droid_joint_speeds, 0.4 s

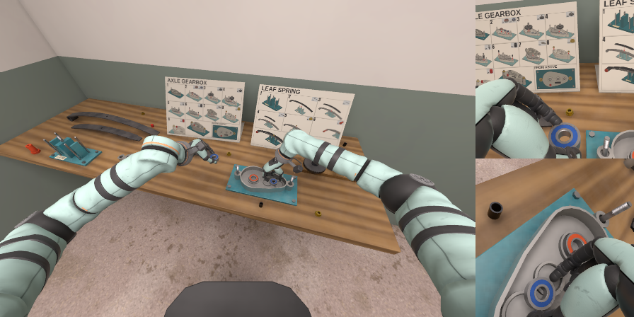R joints 62 41 -60 76 106 -82 -15, 522 -147 43, -7 -29 -95, 17 94 -30, 25, tips 12 13 104, 13 65 105, 5 36 62. L joints 45 44 -36 123 60 -90 120, 499 83 202, 16 -59 -79, -97 -26 0, 17, tips 13 -18 105, 13 -58 105, 5 -37 55. Torso joints 280. Base. Head 0 41. Camera 123 1 589, 69 0 -73, 0 -100 0

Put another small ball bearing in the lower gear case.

[0.06, 0.02, -0.07, 0.01, 0.00, -0.12, 0.10, 0.69, 0.000, 0.000, 0.000, 0.000, 0.000, 0.000, 0.000, 0.000, 0.000, 0.00, 0.00, 0.00, 0.00, 0.00, 0.00, 0.00, 0.97, 0.000, 0.000, 0.000, 0.000, 0.000, 0.000, 0.000, 0.000, 0.000, 0.000, 0.000, 0.000, 0.000, 0.00, 0.00]
